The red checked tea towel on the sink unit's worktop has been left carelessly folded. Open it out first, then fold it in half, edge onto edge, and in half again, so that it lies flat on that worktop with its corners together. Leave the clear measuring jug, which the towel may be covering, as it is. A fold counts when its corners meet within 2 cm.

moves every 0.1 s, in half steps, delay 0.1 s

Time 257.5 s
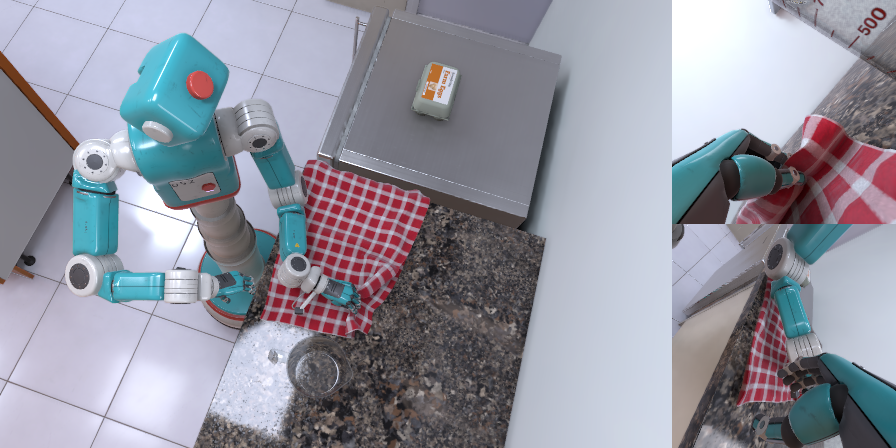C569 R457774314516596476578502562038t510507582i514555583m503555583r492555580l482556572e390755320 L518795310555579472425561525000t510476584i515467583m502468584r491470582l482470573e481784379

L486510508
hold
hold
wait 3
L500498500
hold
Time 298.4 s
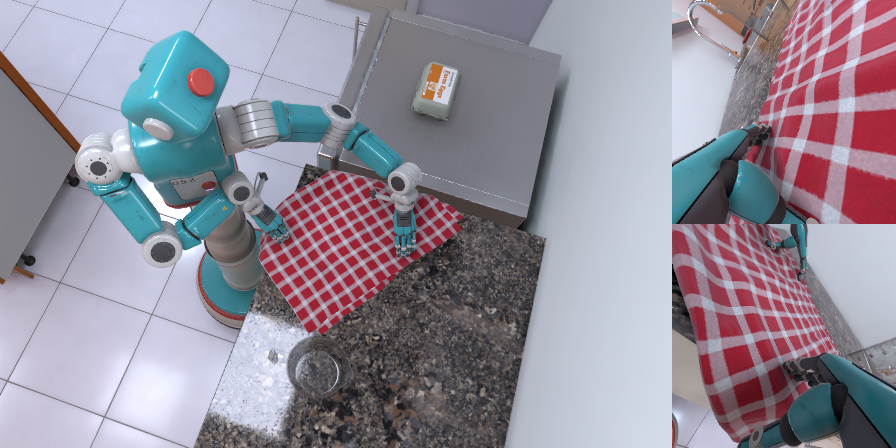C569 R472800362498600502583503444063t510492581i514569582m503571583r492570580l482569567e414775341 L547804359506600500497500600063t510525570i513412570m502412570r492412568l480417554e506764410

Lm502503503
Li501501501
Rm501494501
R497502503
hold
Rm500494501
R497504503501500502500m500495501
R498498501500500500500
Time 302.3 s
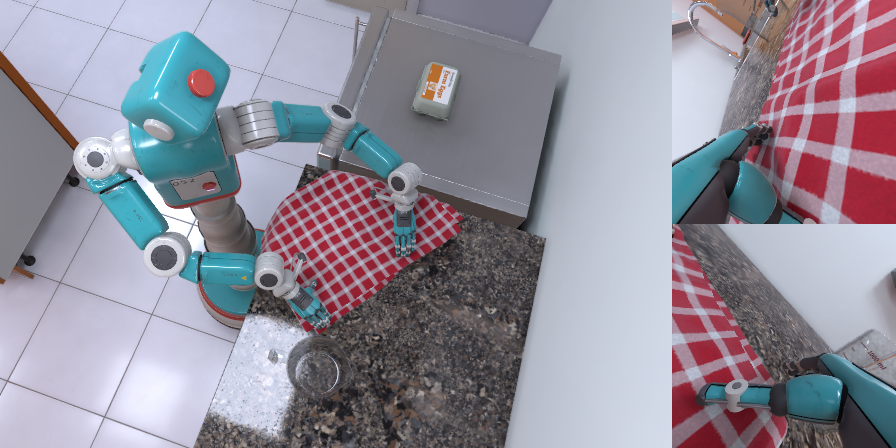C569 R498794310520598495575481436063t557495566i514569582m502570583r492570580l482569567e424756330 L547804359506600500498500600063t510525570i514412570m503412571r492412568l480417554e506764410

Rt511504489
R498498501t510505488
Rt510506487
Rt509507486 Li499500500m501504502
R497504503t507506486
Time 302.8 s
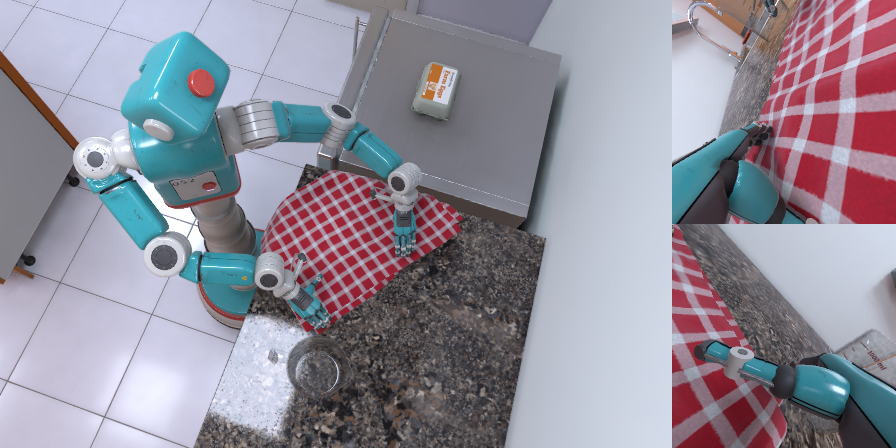C569 R498794310520598495575481436058t572501551i514569582m502570583r492570580l482569567e424756330 L547804359506600500498500600063t510525570i515413570m502412571r492412568l480417554e506764410

R497512503499498498500t506507485
R497522503499498496500t505507485
R496528501498498494500
R496528501 Lt500499500m501504503
R499524502499498496500 Li500499501
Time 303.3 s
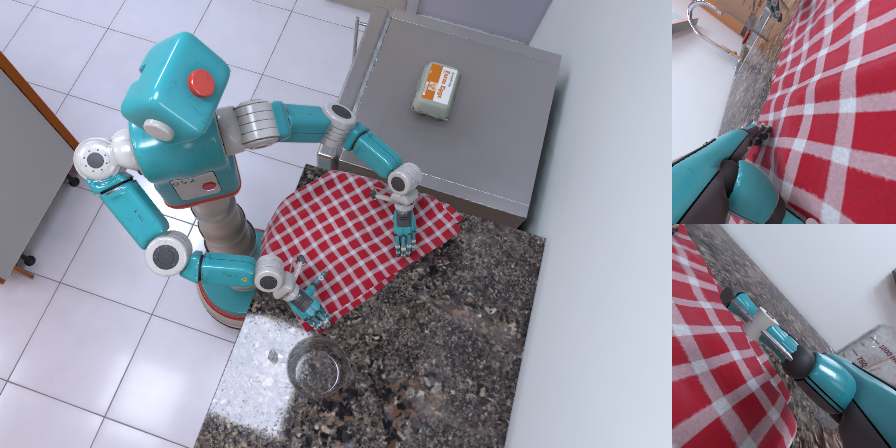C569 R498799310523597494575479437047t581512528i514569582m502570583r492570580l481569567e424759332 L547804359506600500498500600063t510525570i514413570m503412570r492412568l480417554e506764410

R499518502
R496508501499500498500
Li500501500
hold
R497498503
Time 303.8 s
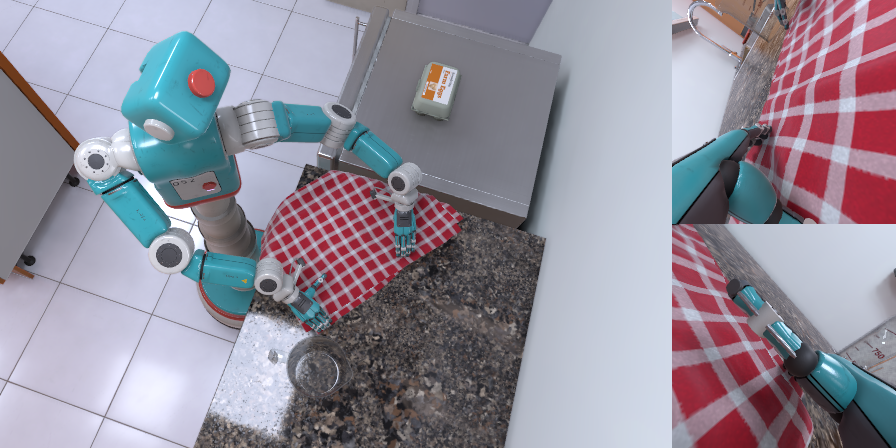C569 R498803310524597494575478438047t581512527i514569582m502570583r492570580l481569567e424760333 L547804359506600500498500600063t510525569i514412570m503412571r492412568l480417554e506764410

hold
hold
R496500501 Li501501500
R496502501 Lm501505503
R497502503
hold
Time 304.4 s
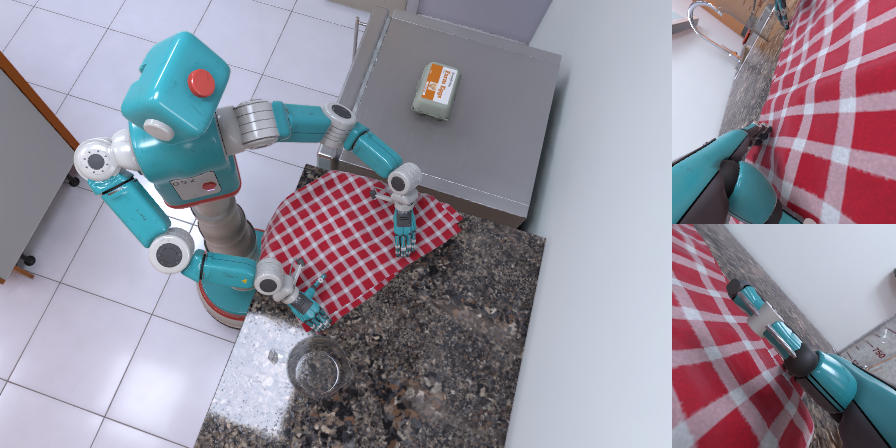C569 R498803310524597494575478438047t581512527i514569582m502571582r492570580l481569567e424760333 L547804359506600500497500600063t510525569i514413570m503412571r492412568l480417554e506764410

hold
R496502501 Li499500500
R496504501
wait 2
L498486501t500500501
L501474502502498501500
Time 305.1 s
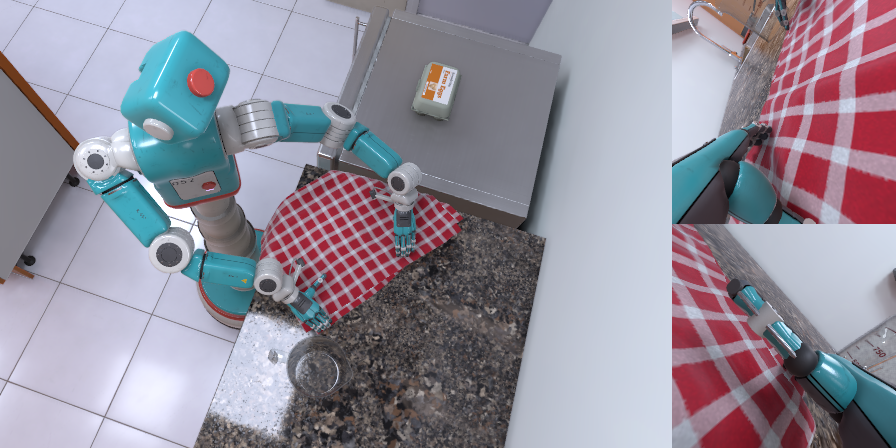C569 R498803310525597494575477438048t581512527i514569582m502571582r492570580l481569567e425760333 L547804359506600500497500600063t510525570i514413570m503412571r492412568l480417554e506764410

L517470508504486505500m500502501
L536472517505470509500t500500499m499497498
L552478523507454510500m499496497
L561484524510446514500
L559488523510448514500m500498499
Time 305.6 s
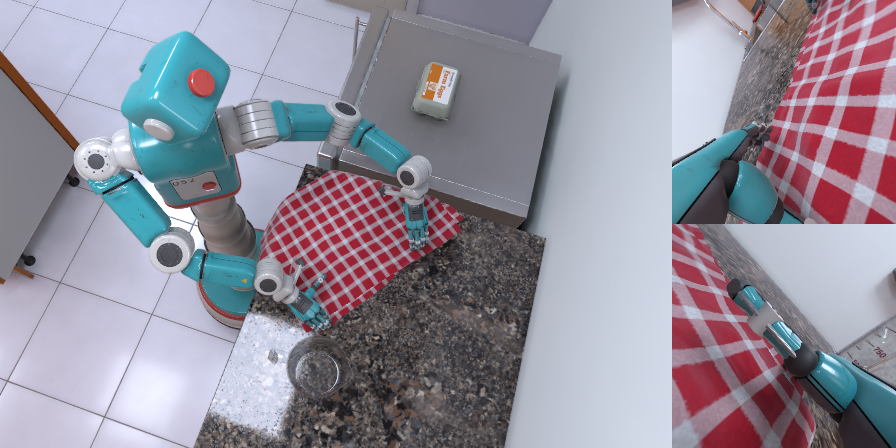C569 R498803310525597494575477438048t581512527i513569582m502571582r492570580l481569567e424760333 L555798362498600505473494596063t510524570i514413570m503413571r492412568l480417554e511759407

L549490519509456510500
L535492515506468507500
L522494510504478505500
L508496506
L499498504502496499500
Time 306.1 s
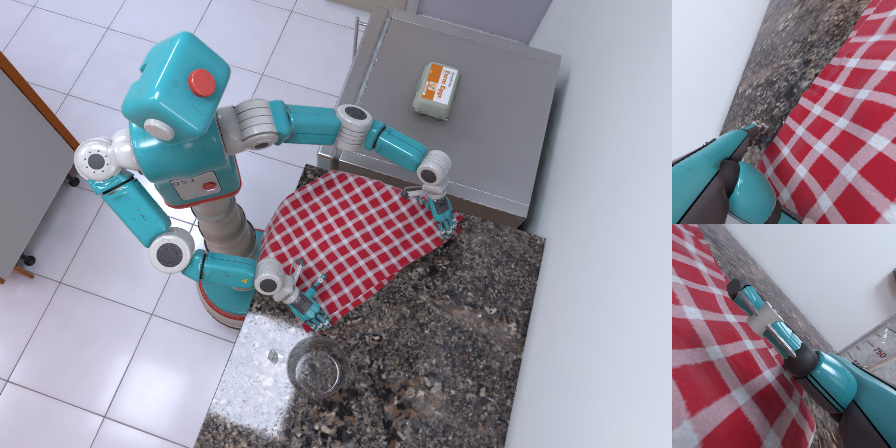C569 R498803310525597494575477438048t581512527i513569582m503571582r492570580l481569567e424760333 L566796366487599509446486583063t510524569i513413570m503412571r492412568l480417554e515754402

hold
hold
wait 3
L494496502
hold
L494498502
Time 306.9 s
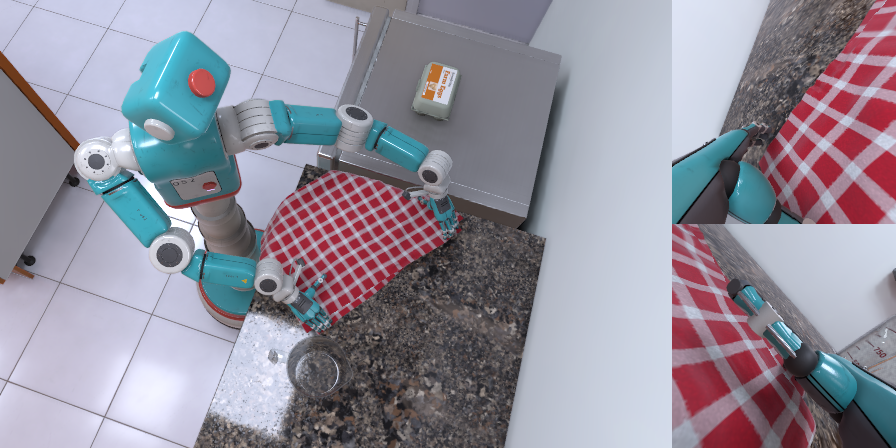C569 R498803310525597494575477438048t581512527i514569582m503572582r492571580l481569567e424760333 L566796366487599509445485582063t510524569i513413570m503412571r492412568l480417554e515754402

hold
hold
L496508501
L499520502
L501526502498500499500
L501524502
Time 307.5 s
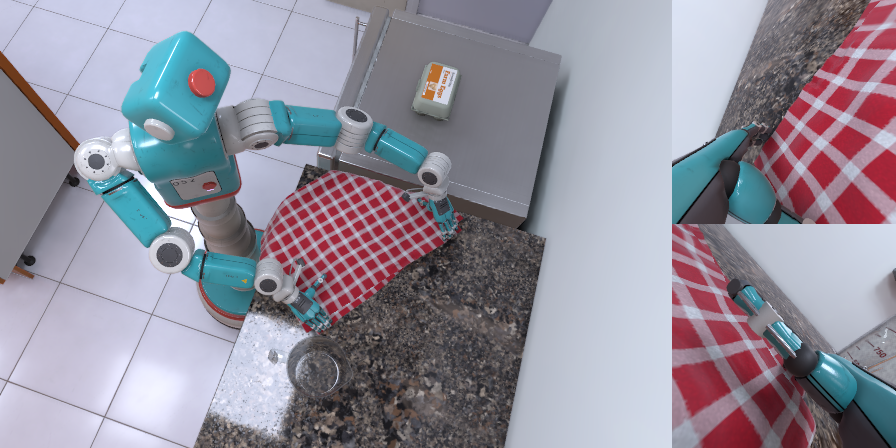C569 R498803310525597494575477438048t581513527i514569582m503572582r492571580l481569567e424760333 L566800366487599509445486582063t510524569i513413570m503412571r492412568l480417554e515755401

L499514502
hold
hold
R497502503
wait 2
L494500502
L494502502
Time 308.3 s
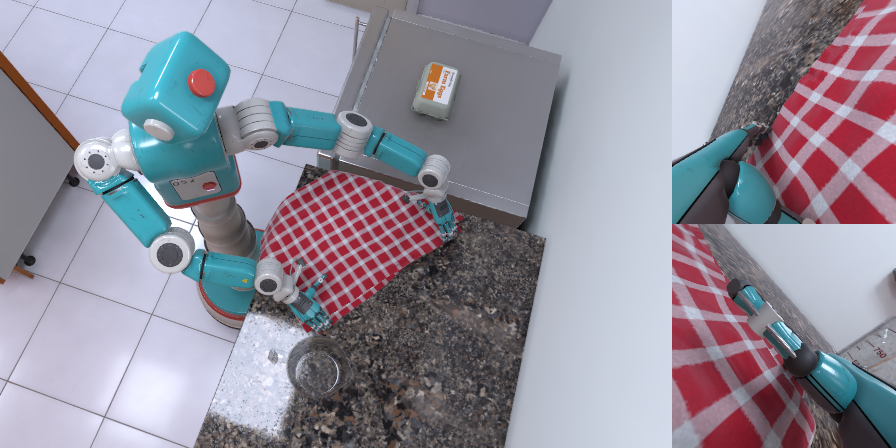C569 R498803310525597494575477438048t581513527i513569582m502572582r492571580l481569567e425760333 L567802366488599508445486583063t510524569i513413570m503412570r492412568l480417554e515756399

hold
Lm500501501
hold
Lm500502502
hold
L497502503
L497504503
hold
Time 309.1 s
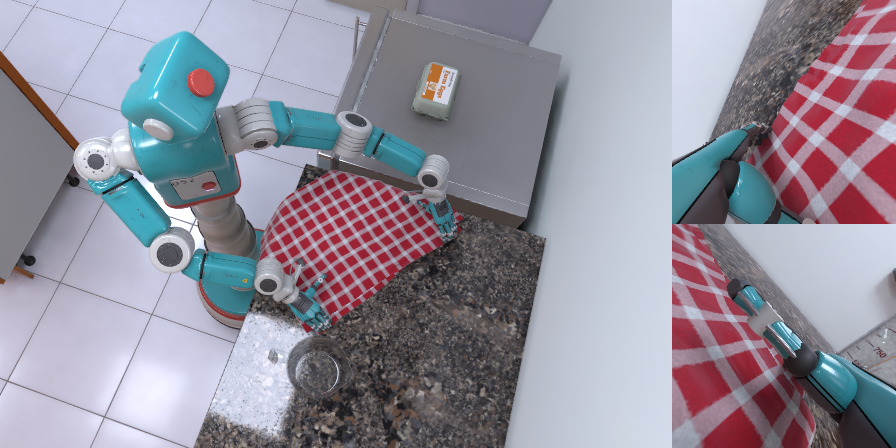C569 R498803310525597494575477438048t581513527i513570582m502572582r492571580l481569567e425760333 L567802366488599508445487583063t510524569i513413570m503411570r492412568l480417554e515756399

Rm500498501
Lm499502503
Lm499503503
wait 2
L500502506m498504503
L505502511502500499500
L508502514504500499500m498504504
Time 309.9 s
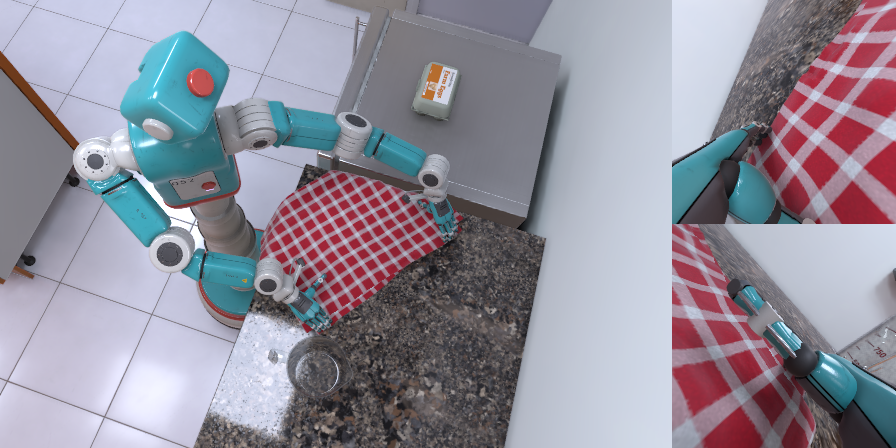C569 R498803310525597494575477438048t581513527i514570582m503572582r492571580l481569567e425760333 L568802366489599507445488583063t510524569i513413570m503411570r492412568l480417554e515756398

L508502514504498499500m498505504
L508502514
L506502515504498499500m497506504
L503502512
Lm497507504
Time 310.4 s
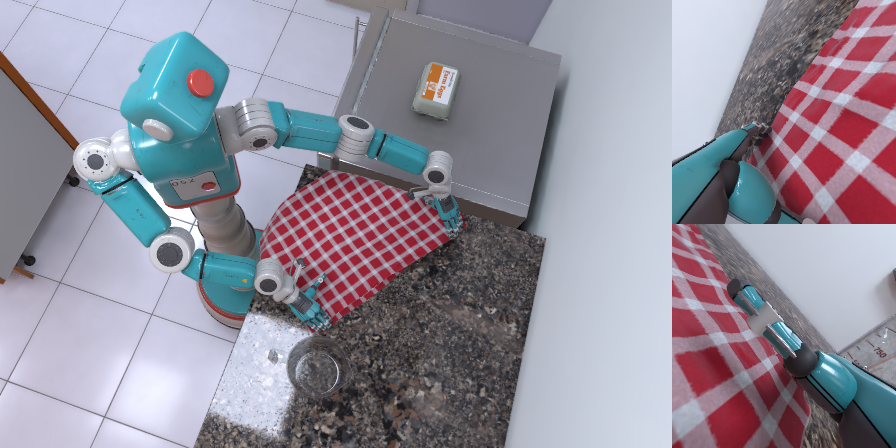C569 R498803310525597494575477438048t581513527i514570582m503572582r492571580l481569567e425760333 L571802369491599509444488582063t510524569i513413570m504410570r492412568l480417554e516755396

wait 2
Lm497507504
Lm497508505
hold
L496504507m497508505
L496502509502498501500
L497502511
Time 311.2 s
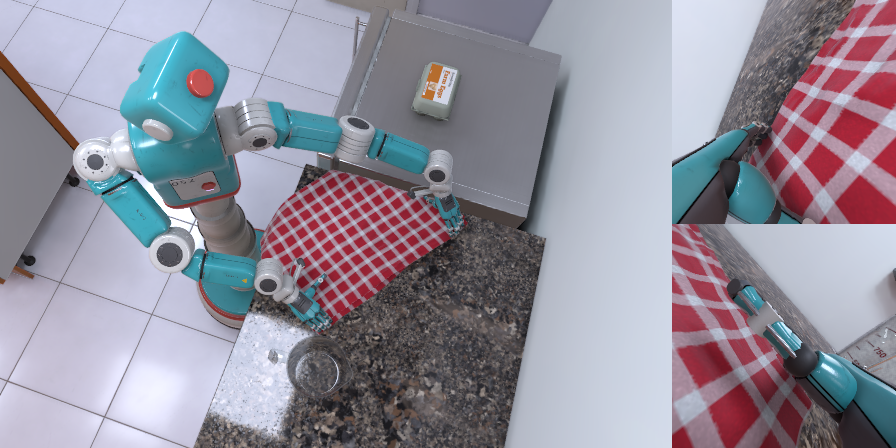C569 R498803310525597494575477438048t581513527i514570582m503572582r492571580l481569567e425760333 L571802370491599509444488582063t510524569i513413570m502412570r492412568l480417554e516754396

L497504511502498501500
hold
hold
Lm498508505
L496498501500500500500
L497492503
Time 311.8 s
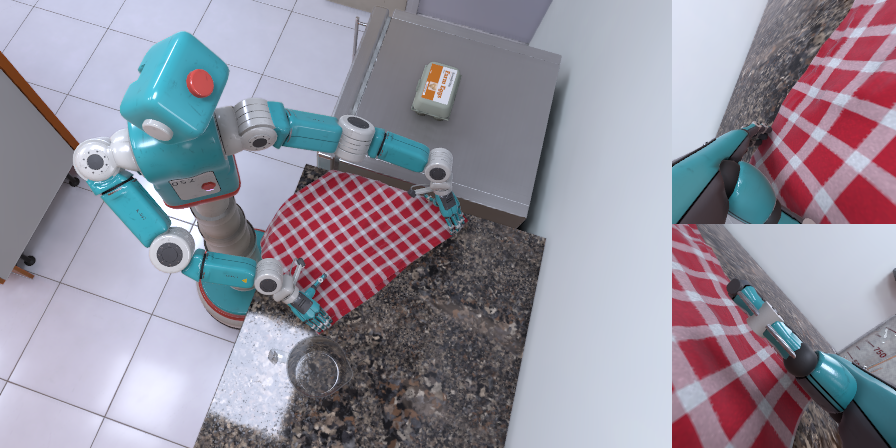C569 R498803310525597494575477438048t581513527i514570582m502572582r492571580l481569567e425760333 L572802370492599508444489582063t510524569i513413570m502413572r492412568l480417554e516754396

L493484504503500503500
L487476504503492503500
L475470501500480500500m501497498
L465474500499466496500m502494496
L456484498496456493500m502494496
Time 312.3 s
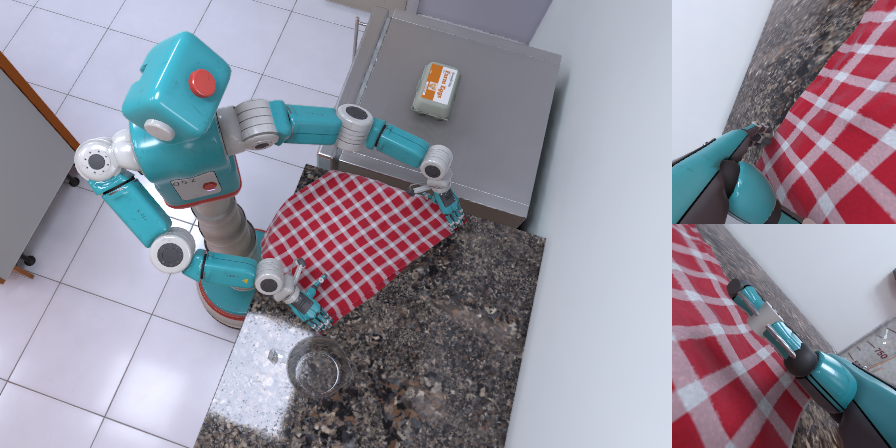C569 R499803310525597494575477438049t581513527i514570582m503572582r492571580l481569567e425760333 L569797371491599508433488574063t510524569i513413570m501416573r492412568l480417554e514755406

L452492499495450491500m501496497
L451494497495446491500
L456494498496450493500
L464496498496458493500
L472496498496468495500
